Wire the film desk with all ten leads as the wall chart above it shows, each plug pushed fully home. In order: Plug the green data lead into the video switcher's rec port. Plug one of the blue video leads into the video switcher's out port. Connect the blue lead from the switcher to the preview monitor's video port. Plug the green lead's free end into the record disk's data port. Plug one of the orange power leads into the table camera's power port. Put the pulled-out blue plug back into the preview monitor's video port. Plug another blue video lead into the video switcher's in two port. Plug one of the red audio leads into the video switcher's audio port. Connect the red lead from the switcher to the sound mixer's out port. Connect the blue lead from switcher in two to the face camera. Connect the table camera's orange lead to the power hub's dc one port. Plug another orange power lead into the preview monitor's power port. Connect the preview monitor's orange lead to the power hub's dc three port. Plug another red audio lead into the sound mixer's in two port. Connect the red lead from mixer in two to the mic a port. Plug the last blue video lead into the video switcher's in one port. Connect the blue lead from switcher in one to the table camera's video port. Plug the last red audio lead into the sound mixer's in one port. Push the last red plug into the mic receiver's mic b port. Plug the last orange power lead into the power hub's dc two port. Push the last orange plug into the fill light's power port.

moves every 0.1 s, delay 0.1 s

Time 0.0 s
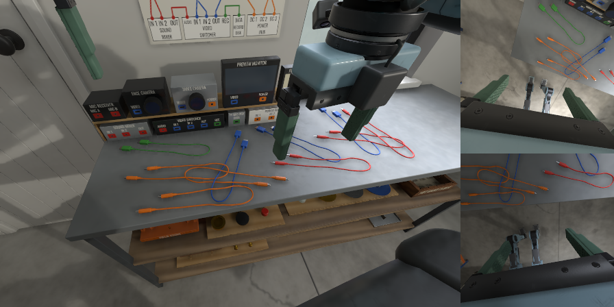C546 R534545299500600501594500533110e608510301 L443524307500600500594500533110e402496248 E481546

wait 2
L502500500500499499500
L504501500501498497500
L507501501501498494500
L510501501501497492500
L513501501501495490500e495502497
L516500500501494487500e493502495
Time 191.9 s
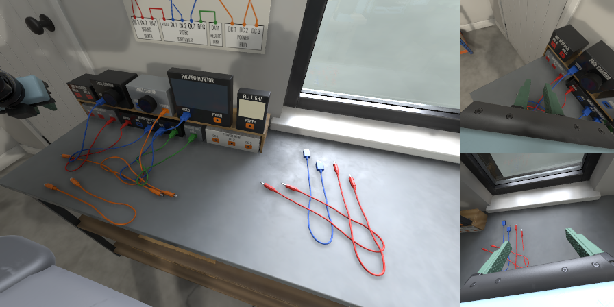C546 R610541289510571570599500485110e640535191 L377567355461570559582498557027e357539259 E517546

L491551487499484500500
L494556494499491500500
L497551500
L498541502
L498531502500500500500
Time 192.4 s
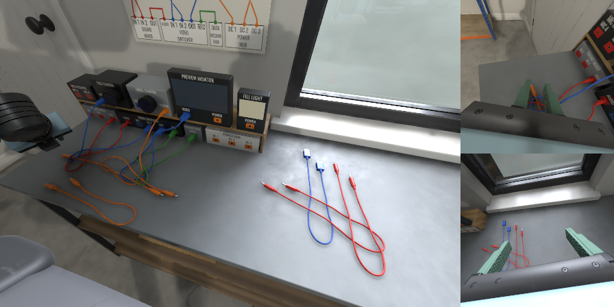C546 R610541289510571570599500485110e640535191 L373594350449570549569499573027e358541261 E517546

L500518501
L500507500
hold
hold
L500500500500500500511
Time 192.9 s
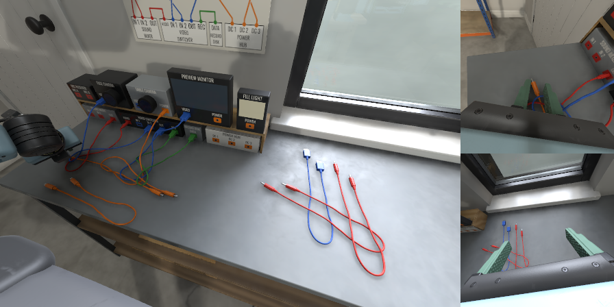C546 R610541289510571570599500485110e640535191 L373599351449570549569499573027e358541262 E517546

L500502500500499500500
L501504500499497500500
L500505500499496500500
L500506500
L499506501
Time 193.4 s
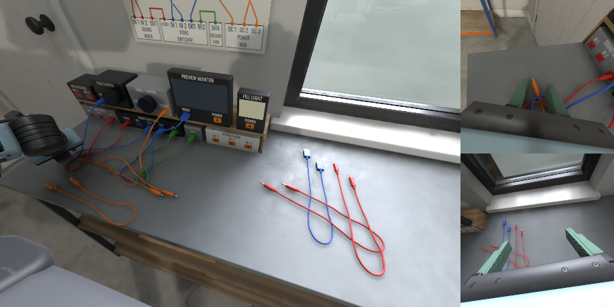C546 R610541289510571570599500485110e640535191 L373600350447571547566500575038e359542264 E517546

L499505501
L499505502
L498505502
L497504502
L497504502
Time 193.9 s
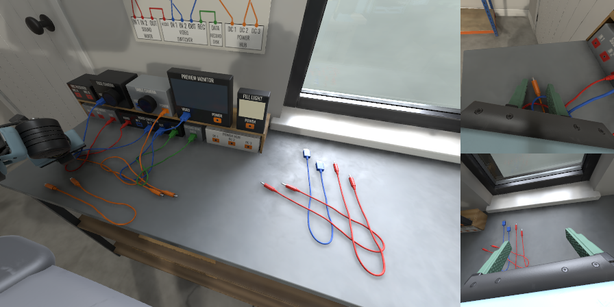C546 R610541289510571570599500485110e640535191 L372604351447571547566500575038e360542265 E517546

L497504503
L497504503
L500500500
hold
hold
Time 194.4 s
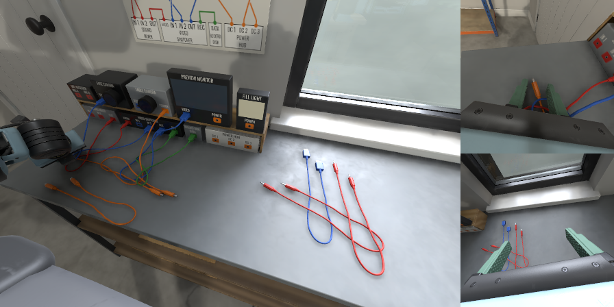C546 R610541289510571570599500485110e640535191 L372604352447571546566500575038e360542265 E517546

L500500500
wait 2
L501500499
L503500498
L503500498
L502500498
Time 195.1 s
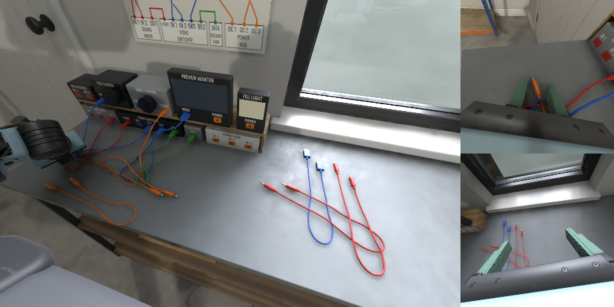C546 R610541289510571570599500485110e640535191 L373604351447571547566500575038e360542265 E517546

hold
L501500499
hold
hold
L500500500500500500462
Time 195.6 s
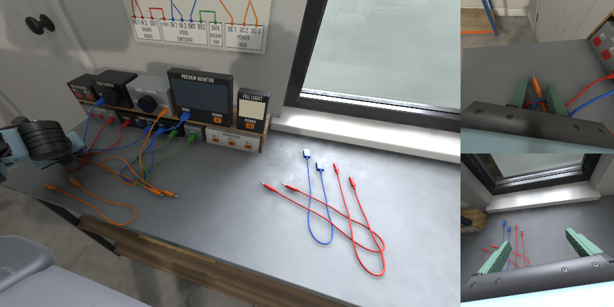C546 R610541289510571570599500485110e640535191 L373604351447571547566500575038e360542265 E517546

hold
hold
hold
hold
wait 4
L499499499
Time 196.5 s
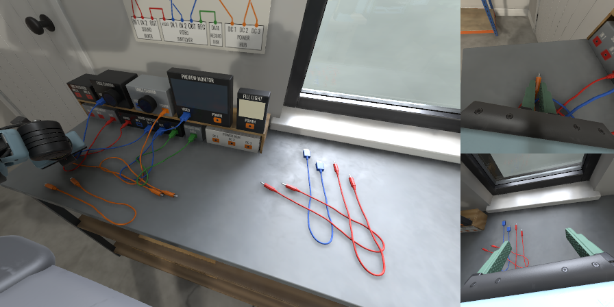C546 R610541289510571570599500485110e640535191 L373604351447571547566500575009e360542265 E517546

L494494490
L490488480500501500500
L494477473500504500500
L505468473500507500500
L521463481499511500500
